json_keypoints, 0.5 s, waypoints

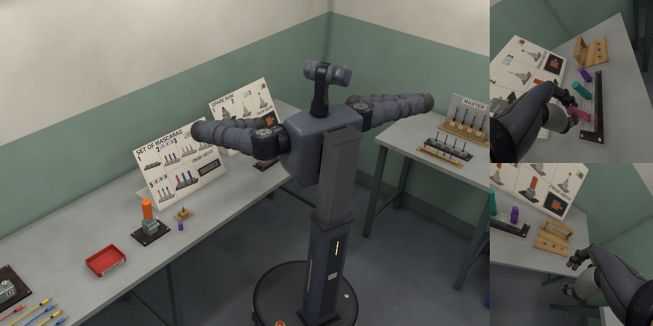R 397 -362 174, 0 -1 -100, 100 0 0, 34, tips 15 23 124, 23 71 126, 6 71 125, -10 40 66, -21 39 60. L 483 -13 112, 2 -4 -100, -76 65 -4, 13, tips 14 -34 124, 24 -61 125, 6 -62 124, -10 -42 56, -22 -41 51. Base. Camera -1287 996 1494, 72 -36 -59, -45 -89 0
{"right": {"points": [397.0, -361.2, 294.4, 369.9, -361.9, 174.4, 423.8, -362.1, 174.4], "thumb": [14.6, 22.6, 124.3], "index": [23.3, 71.4, 125.8], "middle": [6.4, 71.3, 125.1], "ring": [-9.5, 40.4, 65.8], "little": [-21.4, 39.2, 59.7]}, "left": {"points": [480.7, -8.8, 232.0, 470.2, -2.7, 111.5, 495.0, -23.9, 112.7], "thumb": [14.4, -33.9, 123.7], "index": [23.7, -61.2, 125.4], "middle": [6.3, -61.8, 124.4], "ring": [-10.4, -41.9, 56.0], "little": [-21.8, -41.3, 51.1]}, "base": [0.0, 0.0, 0.000]}

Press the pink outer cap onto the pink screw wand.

{"right": {"points": [397.1, -361.0, 294.4, 370.0, -361.8, 174.4, 423.8, -362.0, 174.3], "thumb": [14.7, 22.7, 124.3], "index": [23.3, 71.6, 125.9], "middle": [6.4, 71.4, 125.0], "ring": [-9.6, 40.4, 65.9], "little": [-21.2, 39.2, 59.7]}, "left": {"points": [478.8, -6.0, 247.5, 465.1, 2.7, 126.9, 495.8, -23.5, 128.3], "thumb": [14.3, -29.3, 124.3], "index": [24.1, -66.0, 125.7], "middle": [6.3, -66.6, 124.8], "ring": [-10.4, -41.0, 56.0], "little": [-21.4, -41.3, 50.9]}}
